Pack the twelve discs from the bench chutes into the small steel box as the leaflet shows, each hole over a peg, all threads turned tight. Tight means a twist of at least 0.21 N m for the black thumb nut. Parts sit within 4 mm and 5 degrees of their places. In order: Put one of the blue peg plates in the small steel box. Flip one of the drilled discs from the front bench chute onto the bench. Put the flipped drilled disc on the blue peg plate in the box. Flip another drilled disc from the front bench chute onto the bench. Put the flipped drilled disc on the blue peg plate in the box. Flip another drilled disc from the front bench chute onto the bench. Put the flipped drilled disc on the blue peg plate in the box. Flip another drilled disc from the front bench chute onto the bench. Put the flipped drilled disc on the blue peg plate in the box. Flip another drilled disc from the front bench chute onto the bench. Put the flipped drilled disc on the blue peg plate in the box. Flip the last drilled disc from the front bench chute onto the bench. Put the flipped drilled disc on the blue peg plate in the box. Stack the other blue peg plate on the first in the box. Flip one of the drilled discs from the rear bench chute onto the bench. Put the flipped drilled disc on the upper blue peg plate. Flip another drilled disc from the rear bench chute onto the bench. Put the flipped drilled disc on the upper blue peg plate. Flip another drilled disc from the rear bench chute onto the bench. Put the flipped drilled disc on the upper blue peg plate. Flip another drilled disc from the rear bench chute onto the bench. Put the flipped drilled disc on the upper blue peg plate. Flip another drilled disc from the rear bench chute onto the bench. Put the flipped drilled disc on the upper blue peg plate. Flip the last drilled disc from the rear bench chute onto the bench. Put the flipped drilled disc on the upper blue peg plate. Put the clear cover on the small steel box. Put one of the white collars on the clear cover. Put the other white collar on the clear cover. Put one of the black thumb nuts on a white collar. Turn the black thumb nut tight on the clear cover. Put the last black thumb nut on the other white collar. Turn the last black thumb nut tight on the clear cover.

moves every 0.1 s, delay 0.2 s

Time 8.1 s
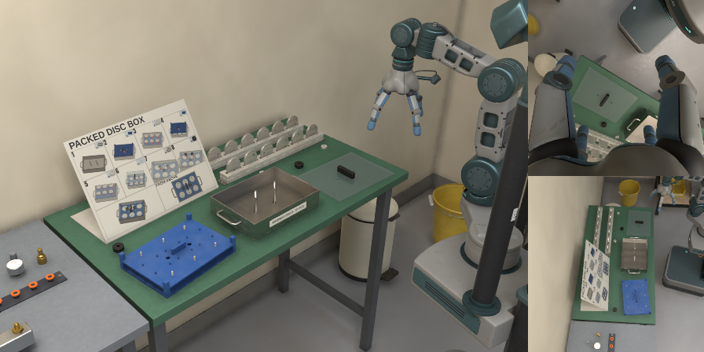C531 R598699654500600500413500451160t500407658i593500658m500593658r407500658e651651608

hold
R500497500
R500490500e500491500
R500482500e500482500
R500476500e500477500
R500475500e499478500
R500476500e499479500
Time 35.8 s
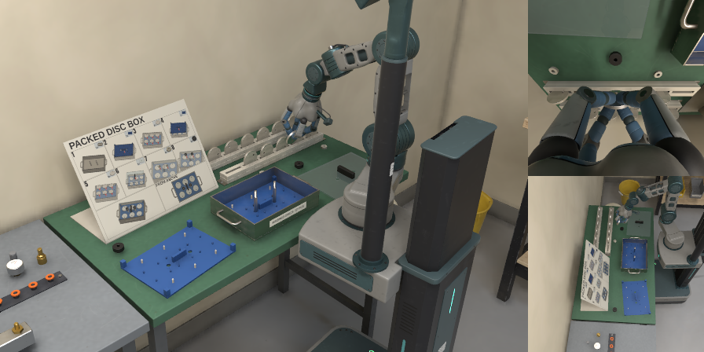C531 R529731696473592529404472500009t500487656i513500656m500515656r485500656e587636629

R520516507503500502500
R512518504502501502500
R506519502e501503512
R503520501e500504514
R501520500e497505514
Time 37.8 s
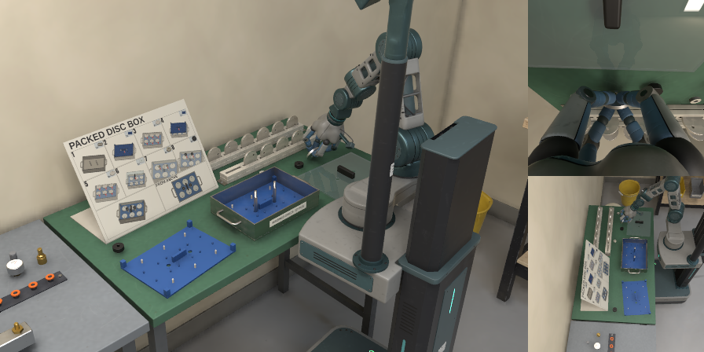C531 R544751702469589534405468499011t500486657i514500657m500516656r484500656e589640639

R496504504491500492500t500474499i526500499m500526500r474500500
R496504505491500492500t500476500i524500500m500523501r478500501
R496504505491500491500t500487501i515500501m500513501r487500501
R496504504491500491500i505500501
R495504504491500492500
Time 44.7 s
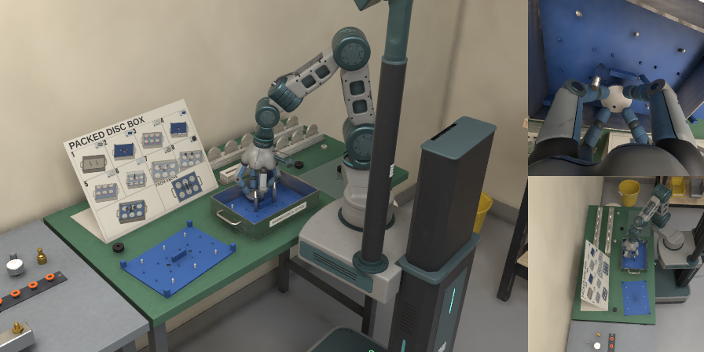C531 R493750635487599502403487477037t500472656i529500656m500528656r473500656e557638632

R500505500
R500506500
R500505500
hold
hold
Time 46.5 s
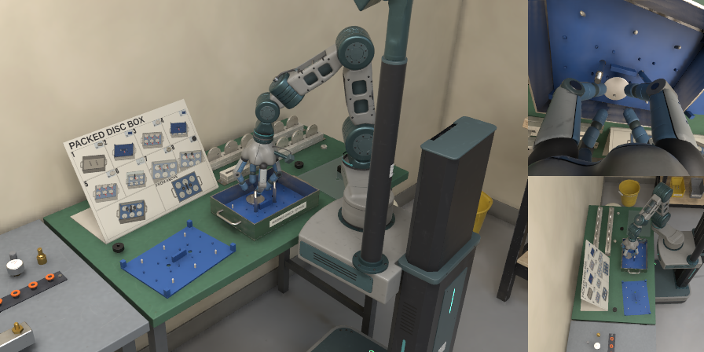C531 R493744636486599502403487478048t500465658i532500658m500532657r465500658e561637632

R494497555499508496500t500501500
R494502556499508496500
R494503556500508496500
R495503556500508496500
R495503553500508496500
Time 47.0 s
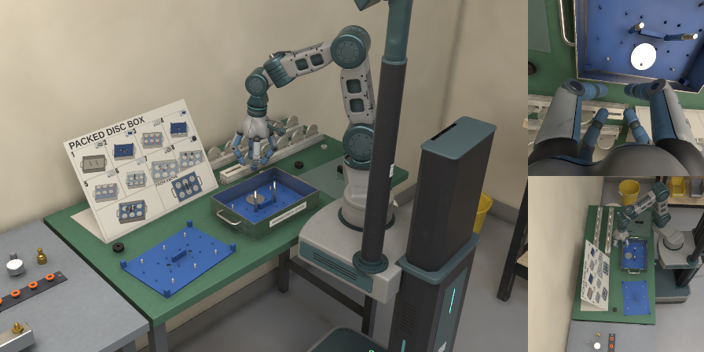C531 R490736663494600500401494491046t500468657i532500658m500532657r468500658e553640640

R495503546500507497500
R496504533500505498500
R498504519501503499500
R499502508
hold
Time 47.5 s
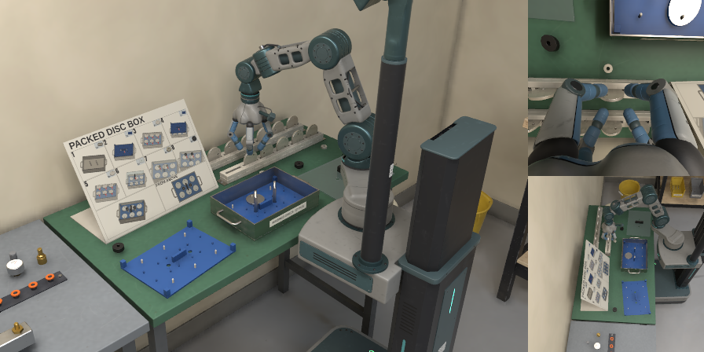C531 R489738686500600499400500503045t500468657i532500658m500532657r468500658e543645650

R500500500
R500500500500500500500
hold
hold
R501508499t500503500i496500500m500497500r504500500
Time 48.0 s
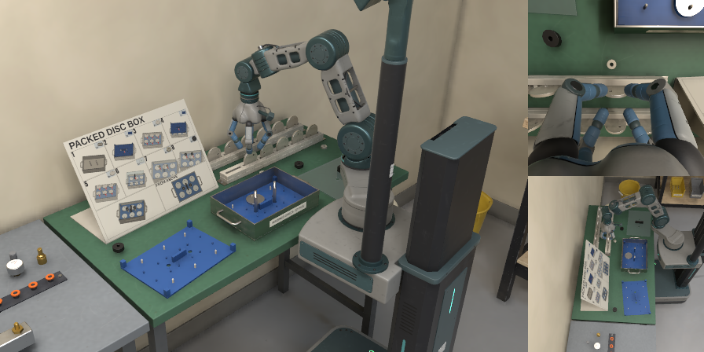C531 R488738687500600500400500504045t500468657i532500658m500532657r468500658e543645650

R501515499500501500500t500505500i494500500m500495500r506500500
R501518500r506500500
R500516500t500505500i494500500m500495500r506500500
R500510500t500504500m500495500
Rt500502499i495500498m500496499r505500498
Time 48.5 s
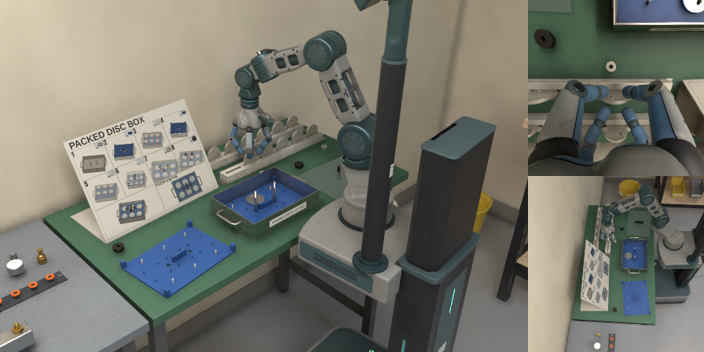C531 R488744687500600500400500505036t500472657i527500658m500528657r473500658e542646651

Rt500505498i491500496m500492497r509500496
Rt500501500i497500499m500498499r503500499
Rt500502501i498500501m500498501r502500501
Rt500502501i500500502m500499502r500500502
Rt500504500i498500501r502500501
Rt500504500i496500500m500496500r504500500
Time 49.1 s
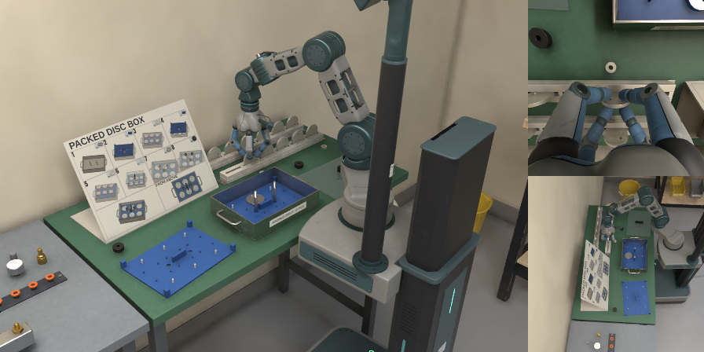C531 R488746687500600500400500505024t500478657i520500657m500521657r480500657e541646652

Rt500504500i496500500m500495500r504500500
Rt500504500i496500500m500495500r504500500
Rt500504500i496500500m500495500r504500500
Rt500502499i496500498m500496498r504500498
Rt500506496i490500494m500490494r510500494
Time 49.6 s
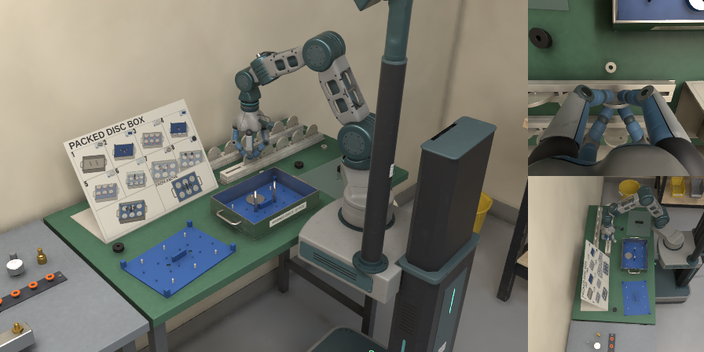C531 R488746687500600500400500505015t500483658i516500658m500517658r484500658e541646652

Rt500510494i483500490m500484490r517500490
R500498500m500483490
R501490500m500485491
R504481501501500501500
R519479504504500503500m500485492
R537483508507500506500
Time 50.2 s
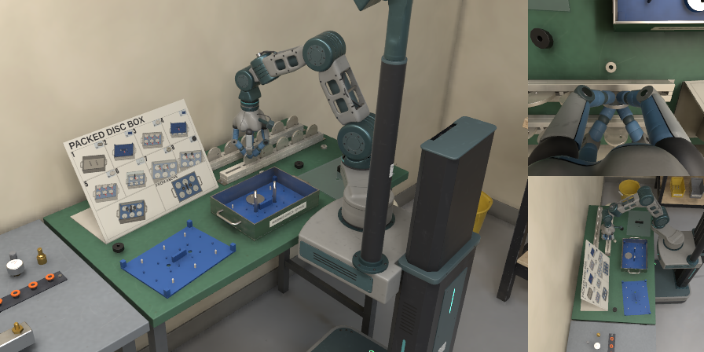C531 R489744687500600500400500505010t500485656i514500656m500514656r486500656e542646651

R550490511509500509500
R554496513510500509500
R555500513510500509500
R555500513510500510500
R556500512510500510500e552496478
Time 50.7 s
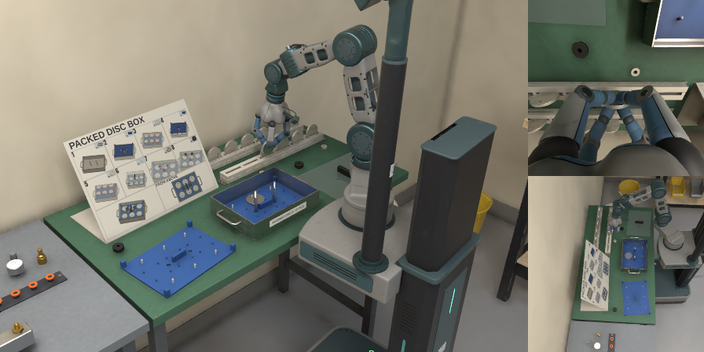C531 R507737692488598513401488504010t500485656i514500656m500514656r486500656e564639643

R554501512510500509500
R550504511510500508500
R541509510508500508500
R529513507505500505500
R518516504503500503500
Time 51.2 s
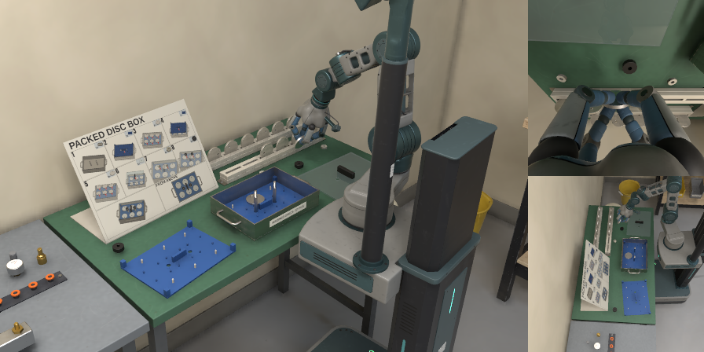C531 R537739700470590532405469499010t500485656i514500656m500514656r486500656e590637631

R508518502502500502500e503505509
R505519501e502507512
R503518500
R501516500
R500511500
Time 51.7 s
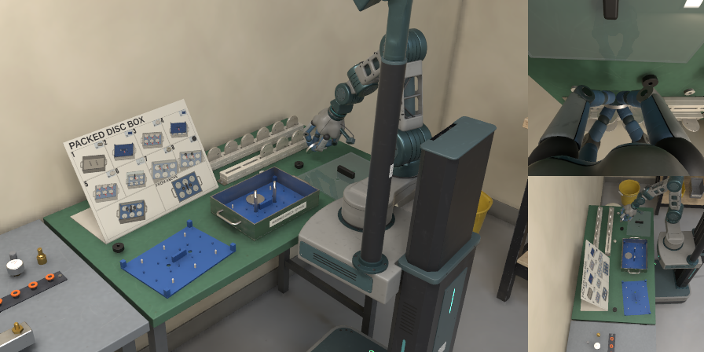C531 R544747701466587536406465498010t500485656i514500656m500514656r486500656e592639634

hold
hold
hold
R498501501497500497500t500506497i488500493m500489494r512500494
R497502503494500494500t500502499i496500498m500496498r504500498
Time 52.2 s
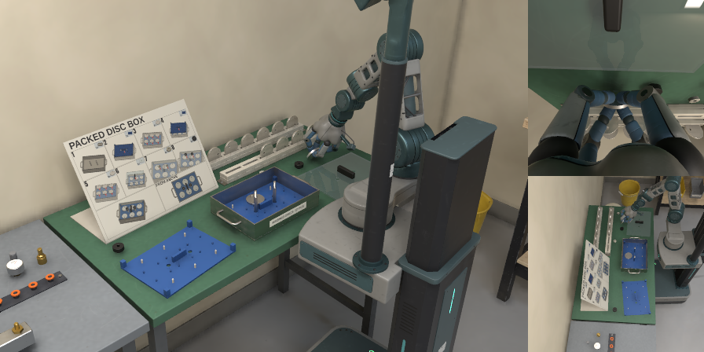C531 R545751701466587536406465498010t500485656i514500656m500514656r486500656e590640638

R495503504491500492500t500499500i501500500m500501500r499500500
R496505504490500491500t500497500i503500500m500503500r497500500
R496506505491500491500t500495500i505500500m500505500r495500500
R496505505491500491500t500482500i519500500m500519500r481500500
R496504504491500491500t500472500i528500499m500528500r470500500
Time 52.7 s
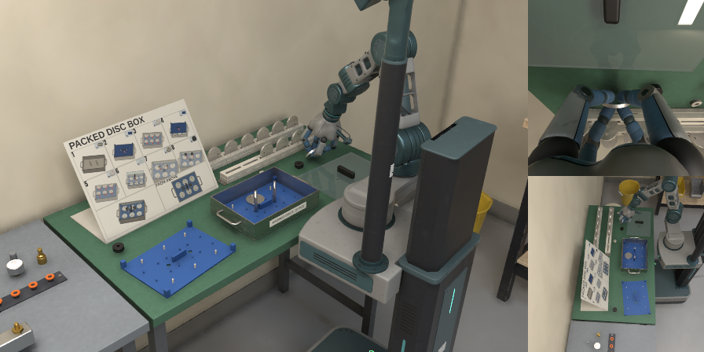C531 R543752702475593526403474501014t500483656i517500657m500516657r484500657e586641642

R496504505491500492500t500479500i521500500m500521500r477500500
R495504505491500492500t500493500i509500500m500509500r490500500
R496504504491500492500t500502501m500501501r499500501
R496504503492500492500i499500501r502500501
R497503503493500493500
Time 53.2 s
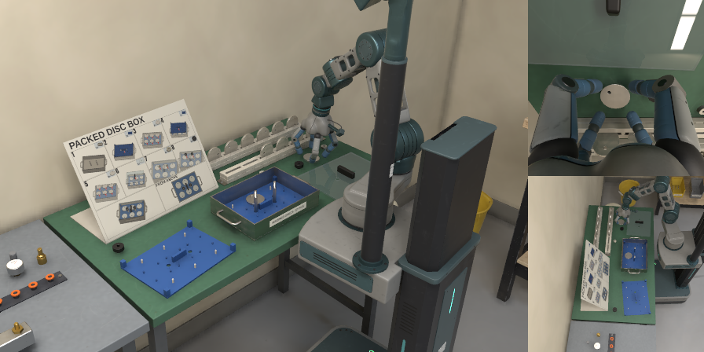C531 R541755705492599509400491504065t500457657i542500657m500541657r458500657e575644653

R498502502495500495500
R499501501
hold
hold
hold
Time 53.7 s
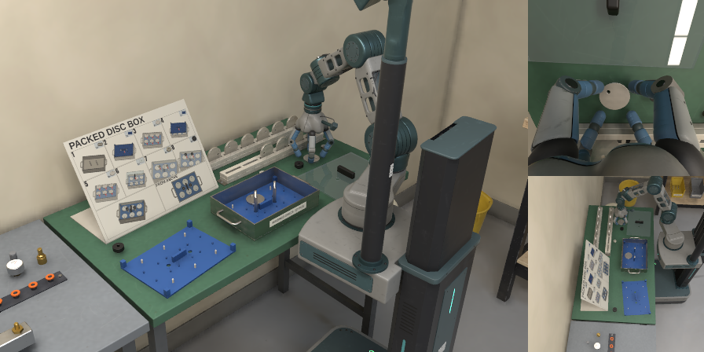C531 R541756706500600499400500504062t500460658i541500658m500541658r460500658e571647657

R501500500500509500500t500502499i497500499m500497499r503500499
R501501500500519500500t500506498i491500497m500491497r509500497
R502501500501528500500t500502499i497500499m500497499r503500499
R502502500501532500500t500505499i492500498m500492498r508500498
R502503499500525500500t500499501i501500501m500501501r499500501
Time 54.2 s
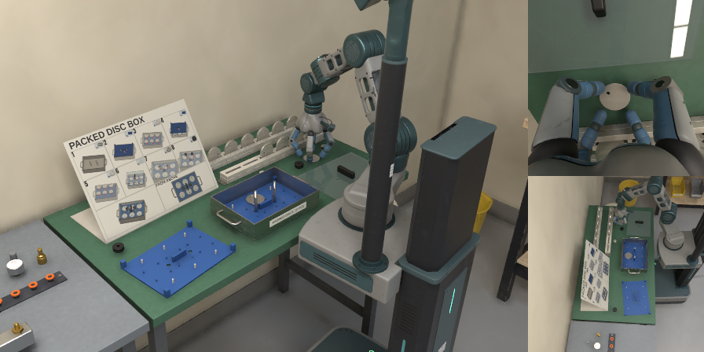C531 R541756706500600500403500522054t500463656i536500656m500536656r464500656e571647657

R501505500500515500500t500504500i494500499m500494499r506500499
R500504500500507500500t500499501i501500501m500501501r499500501
R500501500t500504499i493500499m500493499r507500499
Ri495500499m500496499r504500499
Rt500504499i494500499m500495499r505500499
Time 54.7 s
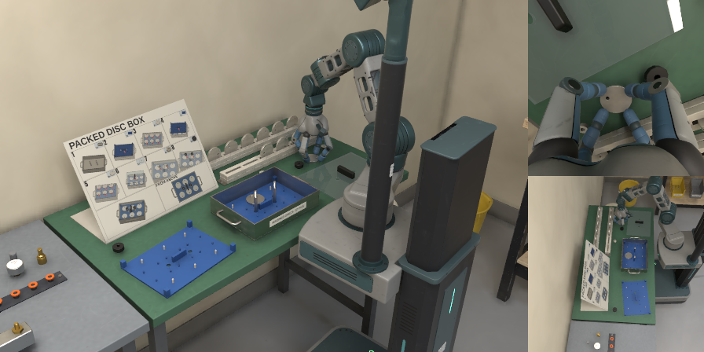C531 R542758705500600500415500553048t500465657i532500656m500532656r468500656e570646658

Rt500503500i495500499m500496499r504500499
Rt500503500i495500499m500495499r505500499
Rt500504499i494500498m500495498r505500498
Ri493500498m500494498r507500498
Rt500503499
R500500500
hold
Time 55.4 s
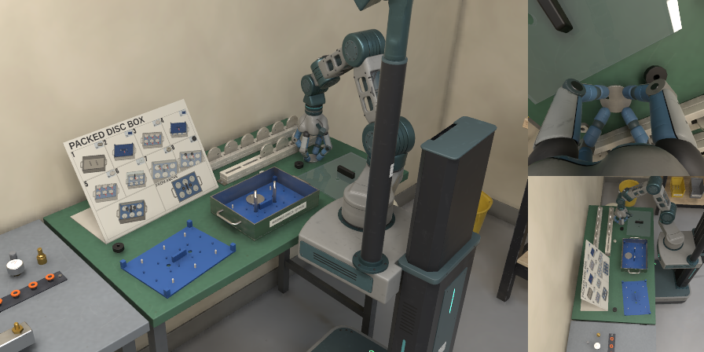C531 R541757705500600500415500552037t500471655i528500656m500527655r472500656e570646658

hold
R500498500
R501489500
R500478499
R499465497500501500500
R497457491500503500500
R493463475500507499500
R489476459500512499500
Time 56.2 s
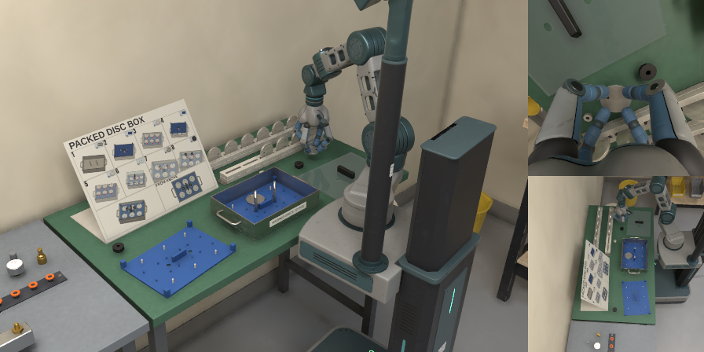C531 R541744704500600501416500554037t500471655i528500656m500527655r472500656e574642651

R486488450499515498500e510492471
R485496447499516498500
R486500446499517498500
R485501445499517498500
R484501445499516498500
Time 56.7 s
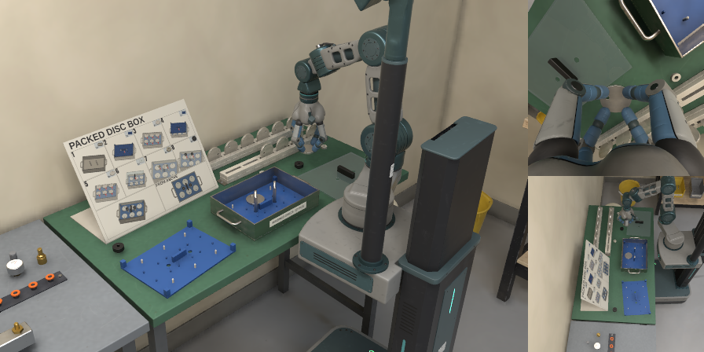C531 R535737682503600501430501572037t500471655i528500656m500527655r472500656e578638638

R485501445499516498500
R485500445499517498500
R485500445498517498500
R485503446498516499500
R487506449499515499500
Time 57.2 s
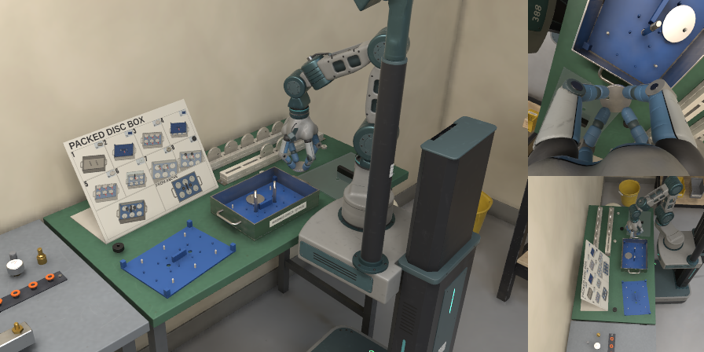C531 R527737653506600500456503590037t500471655i528500656m500527655r472500656e581637630

R490514459499512498500
R492522472499509499500
R495525484e479501499
R499521493499502500500e484502497
R500512497e491501496
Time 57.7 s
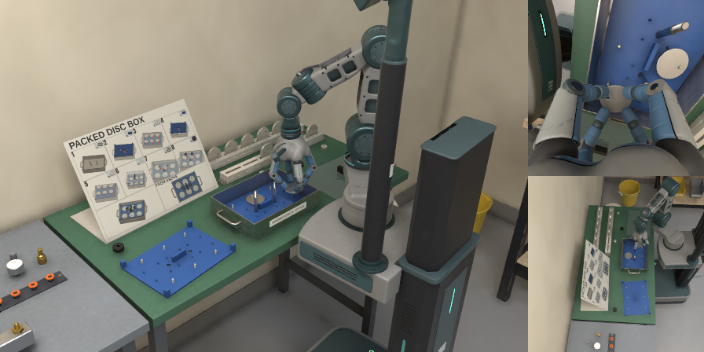C531 R522744633508600498476504597037t500471655i528500656m500527655r472500656e576637632

R501504499e497500497
R500500500e500500496
Re500500496
Re500500496
hold
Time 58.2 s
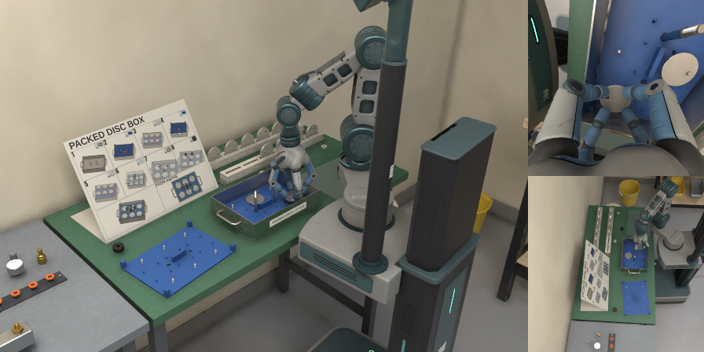C531 R522749632508600497477505597037t500471655i528500656m500527655r472500656e571637632

hold
R500501500499499499500
R501501499497499497500
R501503499497499497500
R500504500
R500505500
R500506500
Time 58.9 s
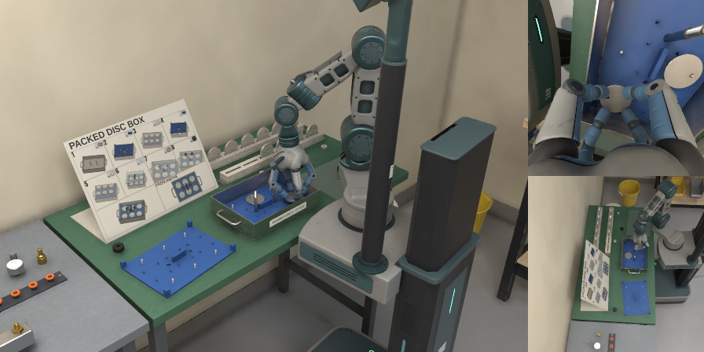C531 R522749631511599494476508597037t500471655i528500656m500527655r472500656e569637632

R500506500
R500506500
R500505500
R501504500
hold
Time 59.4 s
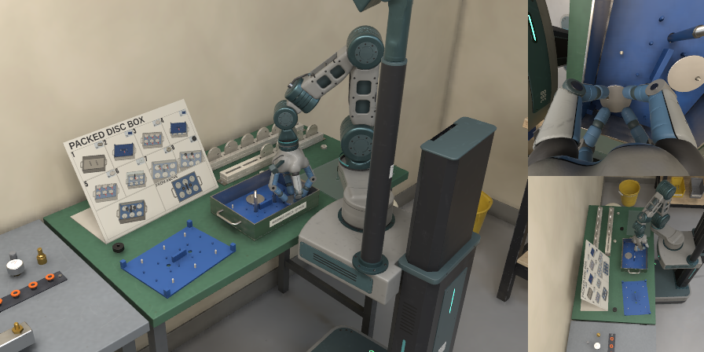C531 R522753631511599494476509597037t500471655i528500656m500527655r472500656e566637632

hold
R500500500500500500500
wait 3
Rm500494498
Rt500501500i495500498m500495499r505500498
Rt500499501i499500500m500500501r501500500
Rt500496501i504500501m500505501r496500501
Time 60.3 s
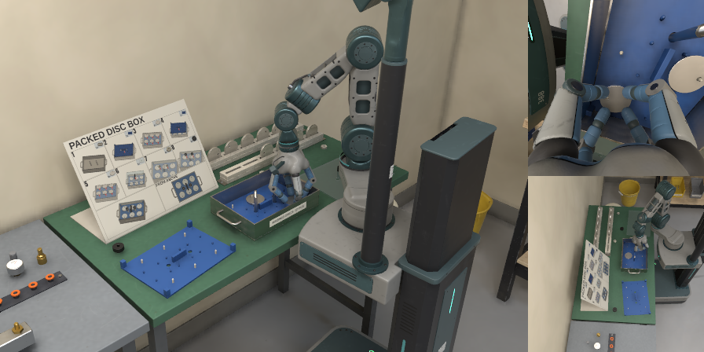C531 R522753631511599494476509597037t500471655i528500656m500527655r472500656e566637632

Rt500496502i505500502m500506502r495500502
Ri506500502
Rt500498501i507500502r497500501
R500494500i508500502m500501500
R500485500r498500500
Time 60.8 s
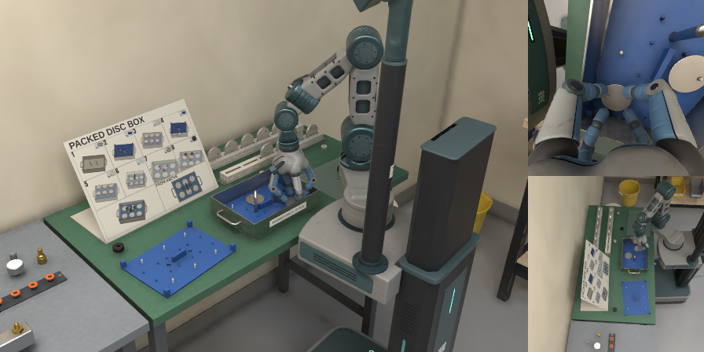C531 R522753631511599494476509597046t500468657i529500656m500533658r468500657e566637632

R500472502
R499460504i499500500
R496460516501502500500
R491469532501504500500
R487484545501506501500i498500500e490498504
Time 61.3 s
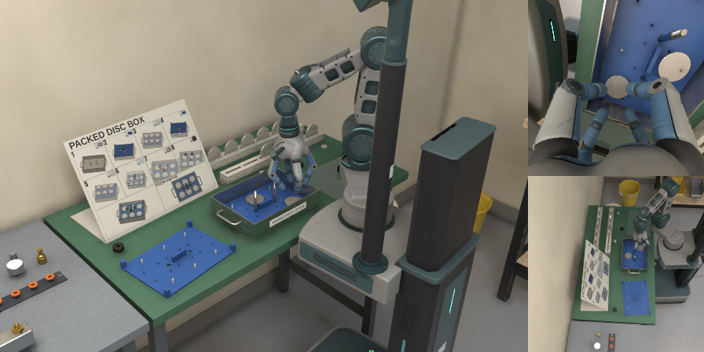C531 R522740633510599494476508597047t500467658i535500658m500533657r467500657e575637631

R485497551502506501500e481499510
R486503553502506502500
R484504554502507503500
R484505554502507503500
R486505554503507502500
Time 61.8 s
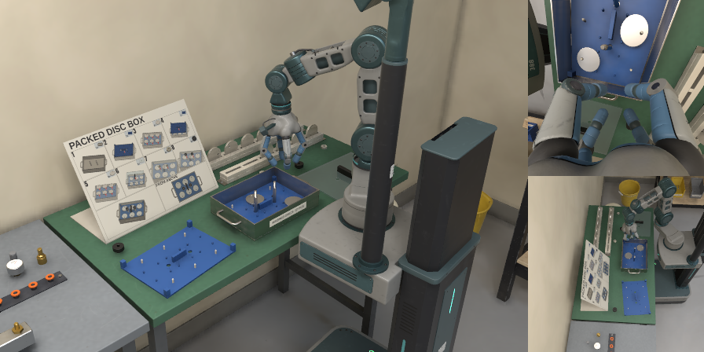C531 R515734657507600495486506599047t500467658i533500658m500533657r467500657e571637634

R485505554503506502500
R484505554503506503500
R485504552503506503500
R487504549503506503500
R489505539502505502500
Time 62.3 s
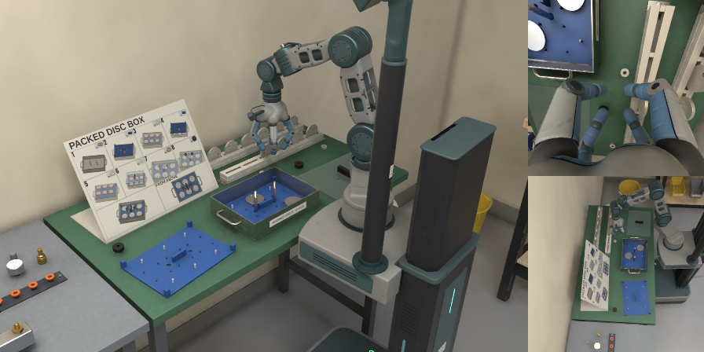C531 R507737685502600497497503600047t500467658i533500658m500533657r467500657e558641645

R492506527502504501500
R496505514
R498502505
hold
hold
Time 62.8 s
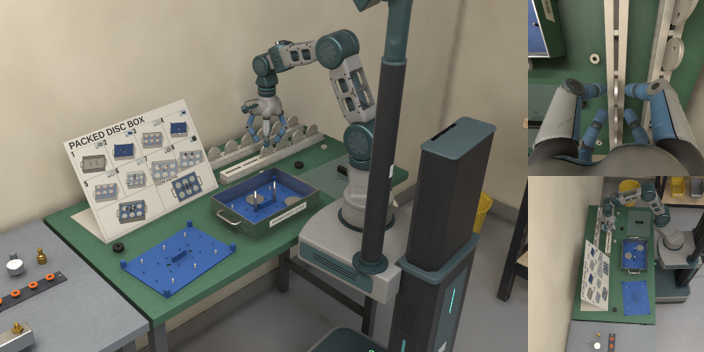C531 R502739700500600500504500600047t500467658i533500658m500533657r467500657e551646655

hold
R501507500t500505500i494500500m500495500r505500500
R501515500
R500518500t500505500i494500500m500495500r505500500
R499515500t500505500i495500500m500495500r505500500
R500509499t500505500m500495500r505500500
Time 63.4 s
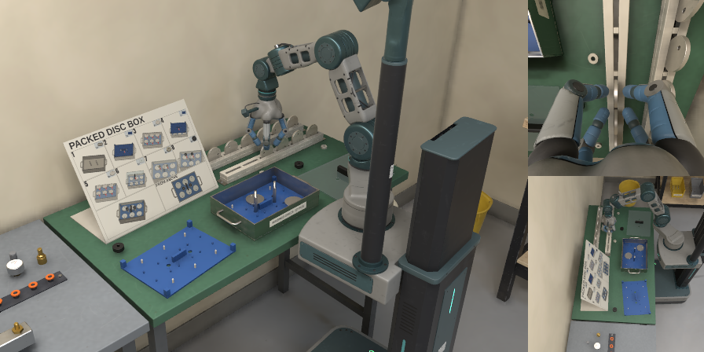C531 R502743700500600500504500600039t500471658i528500658m500529657r470500657e550647655

Rt500502499i497500499m500498499r502500499
Rt500505498i492500497m500493497r507500497
Rt500501500i499500500m500499500r502500500
Rt500503501i496500501m500497501r503500501
Rt500503501
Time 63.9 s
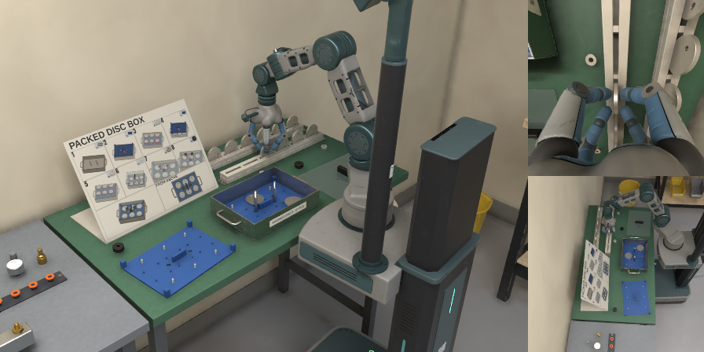C531 R502746700500600500504500600026t500478657i521500657m500522656r478500656e549647656

Rt500504501i496500501m500497501r503500501
Rt500505500i495500500m500496500r504500500
Rt500505500i494500500m500495500r505500500
Rt500506500i494500500m500495500r505500500
Rt500501499i499500499m500495500r505500500
Rt500500499m500497500r501500500
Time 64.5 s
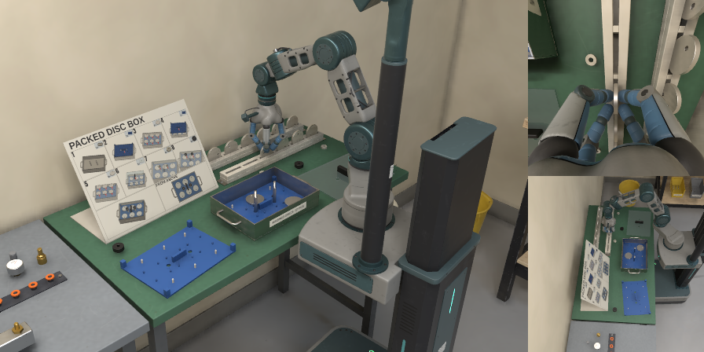C531 R502746700500600500504500600016t500483658i516500658m500518657r482500657e549647656

Rt500507496i490500495m500493496r507500496
Rt500512495i483500492m500488493r513500493
R500498500t500514494i479500489m500483490r518500490
R502490500500500501500
R506482500501500502500
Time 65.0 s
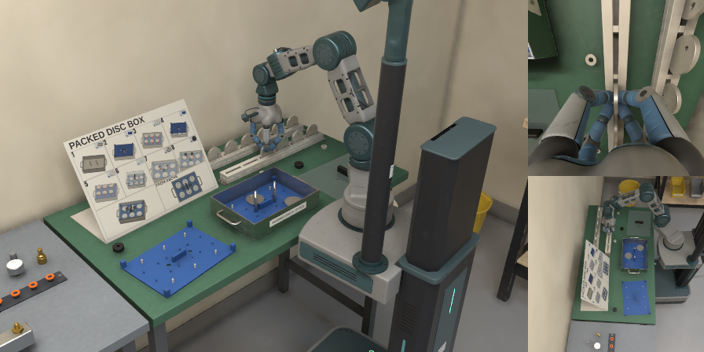C531 R502746700500600500504500600010t500485657i514500658m500515657r485500657e549647656

R524484500506500506500
R542491501511500510500
R555497501513500512500
R557499501514500513500
R556501501514500514500
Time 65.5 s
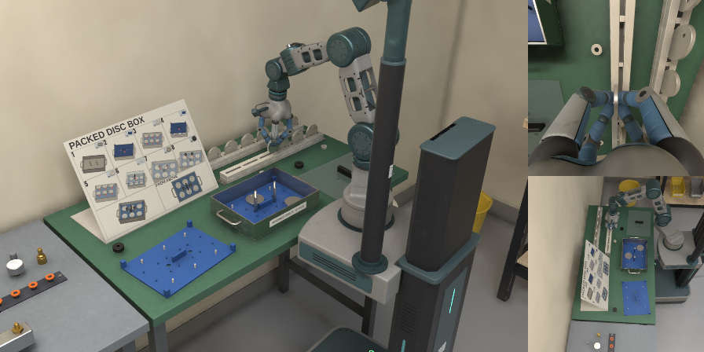C531 R511740700492599508504492600009t500486657i514500658m500514657r486500657e562642649

R554503500514500513500
R544508501511500510500
R530513501507500507500e523501492
R519517501504500504500e513504502
R512518500503500503500e505504507
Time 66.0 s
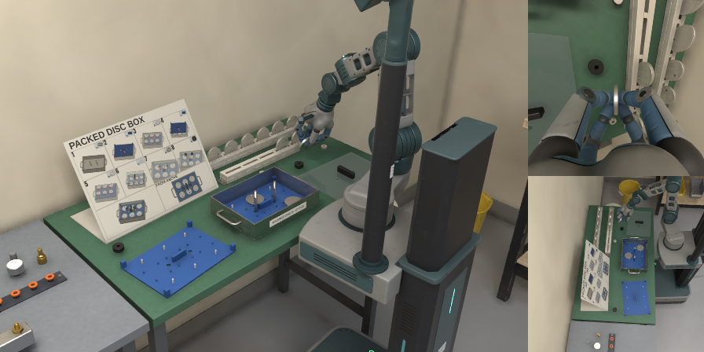C531 R540742702469589533509468594009t500486657i514500658m500514657r486500657e590638633

R505517500e499504510
R502516500e498504510
R501510500
hold
hold
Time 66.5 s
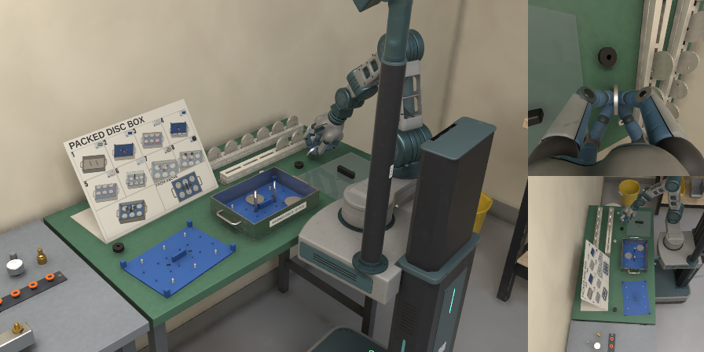C531 R544750702466587536510465593009t500486657i514500658m500514657r486500657e591640637

hold
hold
R499501501497500497500t500506497i490500495m501492496r508500496
R497502503493500494500t500499500i501500500m500499500r501500500
R496504505491500492500t500498500i502500500m500502500r498500500
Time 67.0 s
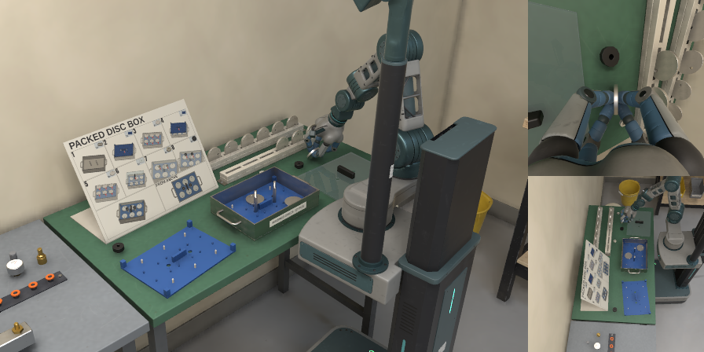C531 R544751702467588535510466594009t500486657i514500658m500514657r486500657e590640638

R496505505491500491500t500496500i504500500m500504500r496500500
R496506504491500491500t500490500i511500500m500511500r489500500
R495505504491500492500t500478499i525500499m500525500r476500499
R496504504491500492500t500476499i525500499m500526500r475500499
R496503505491500491500t500486500i515500500m500515500r484500500
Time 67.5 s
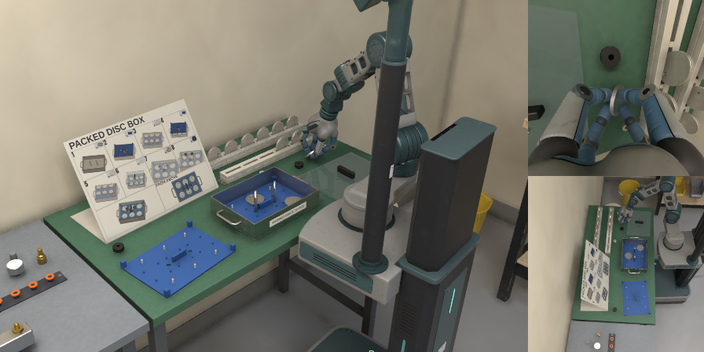C531 R543753703479595522506479598026t500477658i522500658m500522657r477500657e584642644

R496504505491500491500i505500500m500505500r495500500
R496504504491500492500
R496504504492500492500t500501500m500499500r501500500
R496503503493500493500
R497502502496500495500
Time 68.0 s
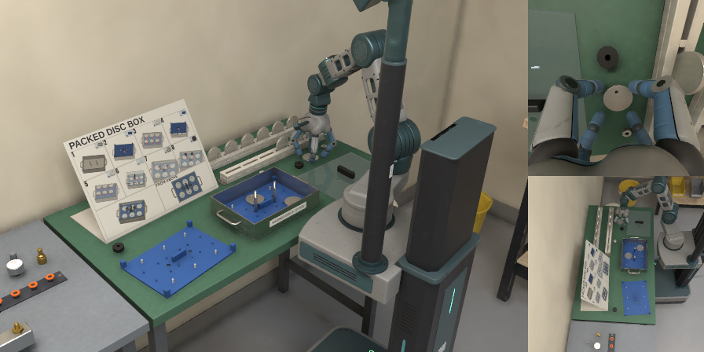C531 R541755705494600505504495600063t500459658i541500658m500541657r459500657e576645653

hold
hold
hold
hold
R501502502499502500500t500505500i495500500m500496500r504500500
R502504504
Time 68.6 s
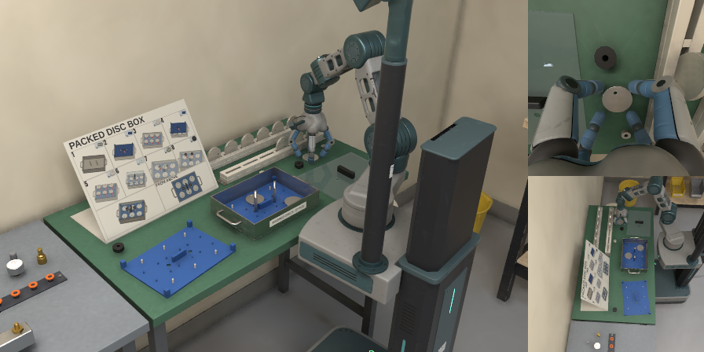C531 R541756706500600500504500600062t500459658i541500658m500540657r459500657e571647657

R501505503500502500500t500504500i495500500m500496500r504500500
R500504501r502500500
Rt500506498i492500498m500492498r508500498
Rt500501500i499500500m500499500r502500500
Rt500499500
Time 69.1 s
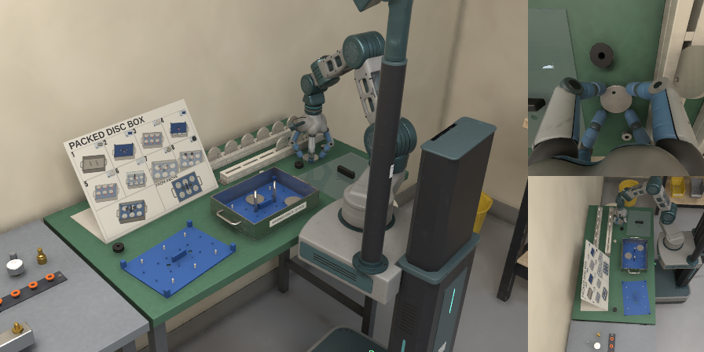C531 R541758707500600500507500600052t500465658i535500657m500536657r463500657e570648659

Ri502500501m500502501
Ri501500500r503500501
hold
Ri498500500m500499500r500500501
Rt500504499i493500498m500494498r504500498
Rt500505498i491500497m500492497r506500497
hold
Rt500503499i493500498m500494498r506500498
Rt500503500i495500499m500495499r505500499
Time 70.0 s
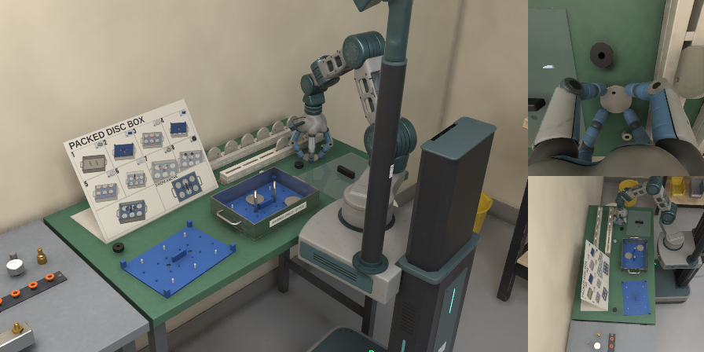C531 R541758707500600500507500600044t500468656i531500656m500531656r469500656e570648659

R500501500t500503500i495500499m500496499r505500499
Rt500503499i494500498m500495498r505500498
R500500500i493500498m500494498r506500498
hold
R500498500
R500489500
R500477500
